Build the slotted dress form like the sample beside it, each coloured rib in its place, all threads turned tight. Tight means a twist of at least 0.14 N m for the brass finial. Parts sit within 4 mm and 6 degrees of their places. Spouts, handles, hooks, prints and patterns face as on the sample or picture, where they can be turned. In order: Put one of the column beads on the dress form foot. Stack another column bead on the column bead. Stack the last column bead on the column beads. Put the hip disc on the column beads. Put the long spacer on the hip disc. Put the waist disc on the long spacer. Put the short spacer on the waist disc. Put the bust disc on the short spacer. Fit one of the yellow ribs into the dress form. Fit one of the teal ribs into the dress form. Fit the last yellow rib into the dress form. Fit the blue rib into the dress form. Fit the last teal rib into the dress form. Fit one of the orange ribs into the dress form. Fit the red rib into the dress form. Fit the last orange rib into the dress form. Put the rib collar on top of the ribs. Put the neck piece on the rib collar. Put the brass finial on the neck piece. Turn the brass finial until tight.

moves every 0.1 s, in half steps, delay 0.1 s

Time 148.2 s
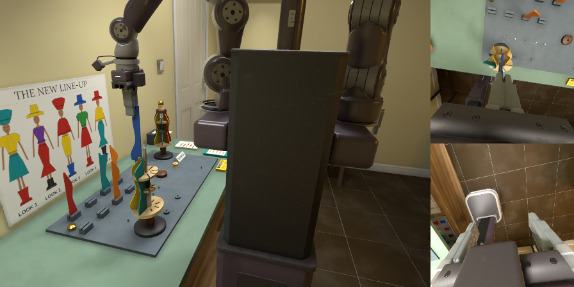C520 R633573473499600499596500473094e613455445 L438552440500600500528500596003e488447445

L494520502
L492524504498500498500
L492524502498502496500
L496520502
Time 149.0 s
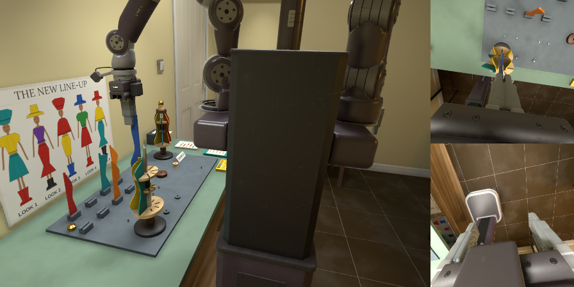C520 R633572473499600499596500473094e613455445 L437560441503600499528500596003e479450445

L500552500
L500550500
L502544500
L502550500
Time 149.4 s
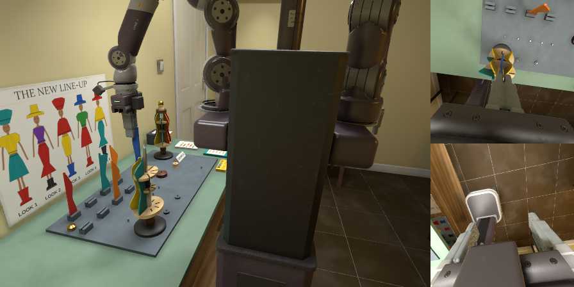C520 R633572473499600499596500473094e613455445 L436570441503600499529500596003e472455444

L504560498500498500500
L504566498500496500500
L502564498
L500550498500498502500
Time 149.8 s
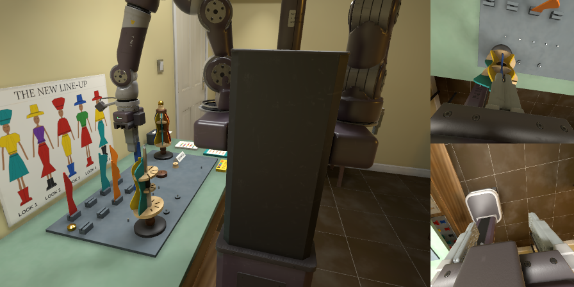C520 R633573473499600499596501473094e613455445 L437583441503600499528500596003e463462444

L502534500
L504522500
L502516500
L502510500
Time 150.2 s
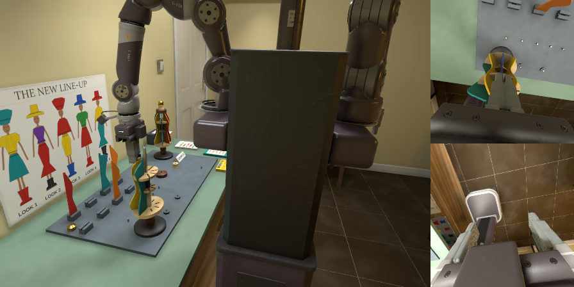C520 R633572473499600499596500473094e613455445 L437592440502600499527500596003e457468443

hold
hold
L502502500500500500510
L502502500500500500507
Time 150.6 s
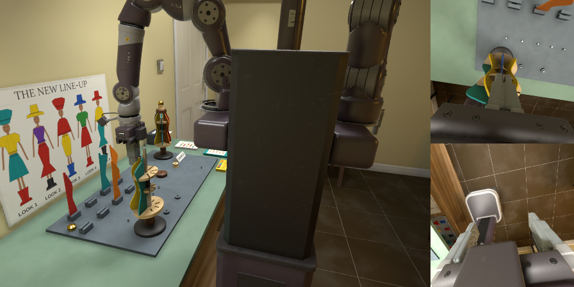C520 R633573473499600499596500473094e613455445 L437593440502600499527501596003e456469443

L500498500
L500488500
L500476500
L500456500
